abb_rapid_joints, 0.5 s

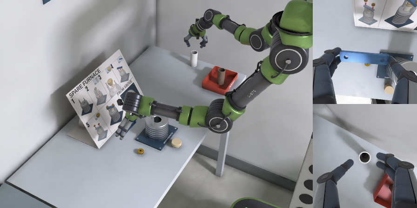R joints 27 29 60 29 -55 107, 675 -503 145, 16 -28 -95, -87 -49 0, 53, tips 0 -36 145, 12 35 146, -12 34 146. L joints 11 24 70 41 -87 70, 675 257 153, 32 2 -95, -4 -100 -4, 106, tips 0 61 146, 12 -62 147, -12 -62 147. Torso joints 819. Base. Camera -64 1462 1484, 34 -68 -65, -89 -45 1
T_ROB_R: MoveAbsJ [27.2,28.8,60.4,29.2,-55.3,107.1], vmax, fine, tool0;
T_ROB_R: g_MoveTo 53.0;
T_ROB_R: Set_thumb [0.0,-35.6,145.4];
T_ROB_R: Set_index [11.5,34.8,146.4];
T_ROB_R: Set_middle [-11.5,34.2,146.1];
T_ROB_L: MoveAbsJ [11.1,24.0,69.7,41.1,-86.8,69.7], vmax, fine, tool0;
T_ROB_L: g_MoveTo 105.8;
T_ROB_L: Set_thumb [0.0,60.7,145.6];
T_ROB_L: Set_index [11.5,-62.2,147.0];
T_ROB_L: Set_middle [-11.5,-62.3,147.3];
Set_torso [819.2];
Set_base [0.0,0.0,0.0];

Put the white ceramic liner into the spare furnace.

T_ROB_R: MoveAbsJ [27.1,31.7,48.5,32.9,-47.5,101.2], vmax, fine, tool0;
T_ROB_R: g_MoveTo 48.7;
T_ROB_R: Set_thumb [0.0,-34.4,145.1];
T_ROB_R: Set_index [11.5,32.9,147.2];
T_ROB_R: Set_middle [-11.5,32.2,146.1];
T_ROB_L: g_MoveTo 90.9;
T_ROB_L: Set_thumb [0.0,33.7,146.7];
T_ROB_L: Set_index [11.5,-38.6,149.0];
T_ROB_L: Set_middle [-11.5,-39.8,149.3];
Set_base [-0.1,0.2,0.0];
